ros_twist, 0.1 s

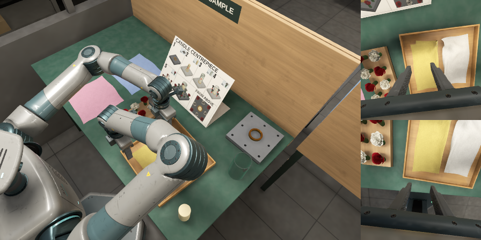R 381 8 152, 0 0 -100, -4 -100 0, 55. L 588 1 152, 0 -1 -100, -3 -100 1, 56. Base. Camera 266 -469 1078, 36 40 -84, 75 -66 1

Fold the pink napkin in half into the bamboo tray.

right_twist: {linear: {x: 0.000, y: 0.000, z: 0.000}, angular: {x: 0.00, y: 0.00, z: 0.00}}
right_gripper: {position: 0.055}
left_twist: {linear: {x: 0.000, y: 0.000, z: 0.000}, angular: {x: 0.00, y: 0.00, z: 0.00}}
left_gripper: {position: 0.056}
cmd_vel: {linear: {x: -0.004, y: 0.147}, angular: {z: 0.00}}
